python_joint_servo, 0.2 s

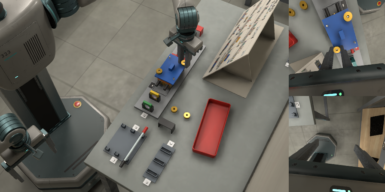R joints 97 50 -81 133 -77 98 -96, 437 -221 1024, 0 0 -100, 0 -100 0, 128. L joints 98 75 -96 114 92 -91 128, 496 459 952, 0 0 -100, -100 1 0, 24. Torso joints 675. Base. Camera 1054 -260 2198, -39 34 -86, 72 69 -5
right.servo_j([1.697, 0.879, -1.413, 2.320, -1.337, 1.702, -1.678])
right.gripper.move(0.128)
left.servo_j([1.715, 1.312, -1.679, 1.997, 1.614, -1.582, 2.239])
left.gripper.move(0.024)
torso.move(0.675)
base.move(0.000, 0.000, 0.000)

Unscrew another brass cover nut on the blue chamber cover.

right.servo_j([1.696, 0.879, -1.414, 2.320, -1.339, 1.701, -1.678])
left.servo_j([1.721, 1.312, -1.688, 1.998, 1.616, -1.579, 2.161])
left.gripper.move(0.039)
torso.move(0.676)
